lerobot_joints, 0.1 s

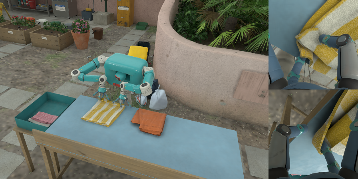R joints 65 45 -75 141 53 -96 103, 336 -129 826, 25 3 -97, 97 6 25, 30, tips 0 -22 123, 91 0 113, 0 22 122, -95 0 109. L joints 91 38 -96 135 62 -80 -56, 343 117 824, 25 1 -97, 97 6 25, 31, tips 0 22 123, 95 0 109, 0 -22 123, -96 0 109. Torso joints 388. Base. Camera 1841 847 2095, -78 -32 -54, -41 91 5
{"right_j1.pos": 64.9, "right_j2.pos": 45.2, "right_j3.pos": -74.9, "right_j4.pos": 141.4, "right_j5.pos": 53.4, "right_j6.pos": -95.7, "right_j7.pos": 102.7, "right_grip.pos": 24, "right_thumb_x.pos": 0.0, "right_thumb_y.pos": -21.7, "right_thumb_z.pos": 123.0, "right_index_x.pos": 90.7, "right_index_y.pos": 0.0, "right_index_z.pos": 113.4, "right_middle_x.pos": 0.0, "right_middle_y.pos": 21.6, "right_middle_z.pos": 121.9, "right_ring_x.pos": -95.1, "right_ring_y.pos": 0.0, "right_ring_z.pos": 109.3, "left_j1.pos": 90.8, "left_j2.pos": 38.1, "left_j3.pos": -96.1, "left_j4.pos": 135.3, "left_j5.pos": 62.1, "left_j6.pos": -79.9, "left_j7.pos": -55.8, "left_grip.pos": 24, "left_thumb_x.pos": 0.0, "left_thumb_y.pos": 22.5, "left_thumb_z.pos": 122.5, "left_index_x.pos": 95.0, "left_index_y.pos": 0.0, "left_index_z.pos": 109.3, "left_middle_x.pos": 0.0, "left_middle_y.pos": -21.6, "left_middle_z.pos": 123.2, "left_ring_x.pos": -95.8, "left_ring_y.pos": 0.0, "left_ring_z.pos": 109.0, "t1.pos": 387.8, "forward.pos": 0.0, "left.pos": 0.0, "turn_left.pos": 0.0}

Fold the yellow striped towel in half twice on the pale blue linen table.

{"right_j1.pos": 64.8, "right_j2.pos": 45.3, "right_j3.pos": -74.9, "right_j4.pos": 141.4, "right_j5.pos": 53.4, "right_j6.pos": -95.6, "right_j7.pos": 102.7, "right_grip.pos": 21, "right_thumb_x.pos": 0.0, "right_thumb_y.pos": -20.8, "right_thumb_z.pos": 123.0, "right_index_x.pos": 93.1, "right_index_y.pos": 0.0, "right_index_z.pos": 111.6, "right_middle_x.pos": 0.0, "right_middle_y.pos": 20.4, "right_middle_z.pos": 123.1, "right_ring_x.pos": -96.5, "right_ring_y.pos": 0.0, "right_ring_z.pos": 108.0, "left_j1.pos": 90.8, "left_j2.pos": 38.2, "left_j3.pos": -96.1, "left_j4.pos": 135.3, "left_j5.pos": 62.2, "left_j6.pos": -80.0, "left_j7.pos": -55.9, "left_grip.pos": 18, "left_thumb_x.pos": 0.0, "left_thumb_y.pos": 18.2, "left_thumb_z.pos": 121.8, "left_index_x.pos": 96.0, "left_index_y.pos": 0.0, "left_index_z.pos": 108.4, "left_middle_x.pos": 0.0, "left_middle_y.pos": -15.4, "left_middle_z.pos": 120.7, "left_ring_x.pos": -96.2, "left_ring_y.pos": 0.0, "left_ring_z.pos": 108.7, "t1.pos": 387.9, "forward.pos": -0.1, "left.pos": 0.0, "turn_left.pos": 0.0}
